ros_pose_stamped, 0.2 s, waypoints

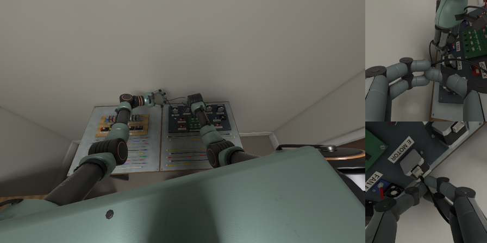R 662 -174 105, 56 1 -83, 61 68 41, 0, tips 0 -7 146, 12 6 147, -12 1 147. L 658 -27 217, 25 -91 -34, -79 1 -61, 0, tips 0 6 129, 12 -3 130, -12 -2 130. Base. Camera 120 -15 812, 50 -11 -86, -22 -98 0
right_pose: {position: {x: 0.6615, y: -0.1740, z: 0.1047}, orientation: {x: 0.382, y: 0.877, z: 0.121, w: 0.266}}
right_gripper: {position: 0.0000}
right_thumb: {thumb_x: 0.0000, thumb_y: -0.0070, thumb_z: 0.1458}
right_index: {index_x: 0.0115, index_y: 0.0057, index_z: 0.1474}
right_middle: {middle_x: -0.0115, middle_y: 0.0011, middle_z: 0.1467}
left_pose: {position: {x: 0.6579, y: -0.0271, z: 0.2170}, orientation: {x: 0.440, y: -0.691, z: 0.548, w: 0.170}}
left_gripper: {position: 0.0000}
left_thumb: {thumb_x: 0.0000, thumb_y: 0.0059, thumb_z: 0.1289}
left_index: {index_x: 0.0115, index_y: -0.0025, index_z: 0.1301}
left_middle: {middle_x: -0.0115, middle_y: -0.0021, middle_z: 0.1299}
base: {forward: 0.0000, left: 0.0000, turn_left: 0.000}

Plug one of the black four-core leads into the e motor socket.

right_pose: {position: {x: 0.6617, y: -0.1748, z: 0.1064}, orientation: {x: 0.382, y: 0.877, z: 0.121, w: 0.266}}
right_thumb: {thumb_x: 0.0000, thumb_y: -0.0015, thumb_z: 0.1431}
right_index: {index_x: 0.0115, index_y: -0.0003, index_z: 0.1447}
right_middle: {middle_x: -0.0115, middle_y: -0.0021, middle_z: 0.1450}
left_pose: {position: {x: 0.6580, y: -0.0273, z: 0.2171}, orientation: {x: 0.440, y: -0.691, z: 0.548, w: 0.170}}
left_thumb: {thumb_x: 0.0000, thumb_y: -0.0080, thumb_z: 0.1178}
left_index: {index_x: 0.0115, index_y: 0.0094, index_z: 0.1221}
left_middle: {middle_x: -0.0115, middle_y: 0.0089, middle_z: 0.1221}
base: {forward: -0.0001, left: -0.0002, turn_left: 0.000}
